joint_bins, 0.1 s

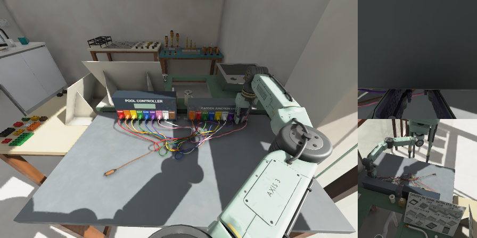R joints 56 99 -89 55 97 -95 -1, 819 -310 51, 3 0 -100, 1 -100 0, 15. Torso joints 595. Base. Camera 241 2 516, 77 2 -63, 2 -100 0

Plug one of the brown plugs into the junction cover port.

128 128 128 128 128 128 128 58 128 128 128 128
